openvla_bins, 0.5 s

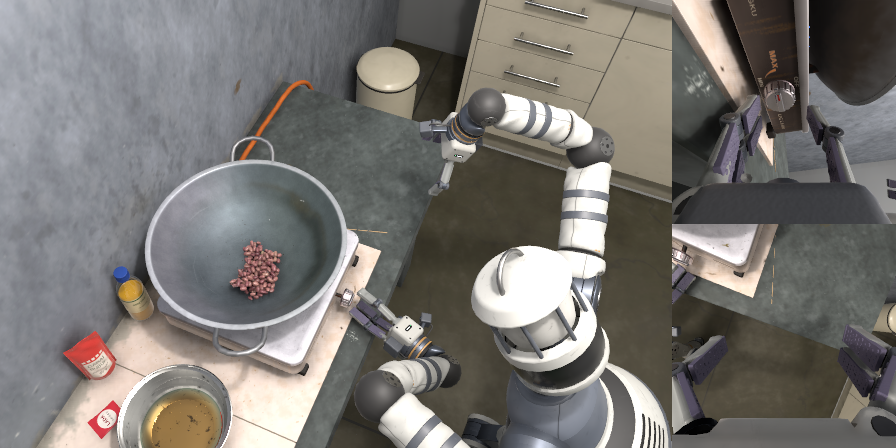R 205 -125 1329, -30 38 87, 4 -91 41, 120. L 60 179 1392, -74 -57 36, 12 -64 -76, 54. Camera 1304, 0 -56 -83

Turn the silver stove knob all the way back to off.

128 128 128 128 128 128 255 110 125 134 133 130 128 115
